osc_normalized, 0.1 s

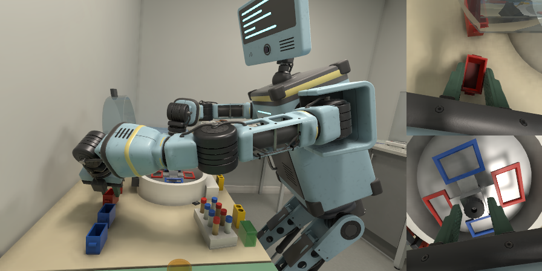R 495 21 100, 0 0 -100, -100 -5 0, 41. L 671 184 45, 0 -57 -82, -100 0 0, 29. Base. Camera 415 819 366, -3 -99 -17, -99 1 10

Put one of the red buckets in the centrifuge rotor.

[0.000, 0.000, 0.037, 0.000, 0.000, 0.000, 0.26, 0.001, 0.000, 0.000, 0.001, 0.013, 0.000, 0.55, 0.000, 0.000, 0.000]
